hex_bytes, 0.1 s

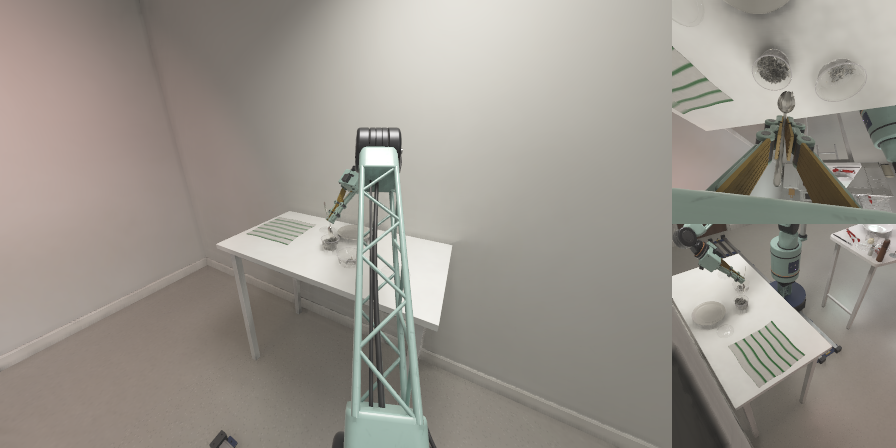R -19 383 975, -52 76 -39, 58 -2 -82, 6. Base. Camera 1474, 0 39 92, 100 0 0

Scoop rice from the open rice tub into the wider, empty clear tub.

7FD77E8017F38097F9FFF800800800
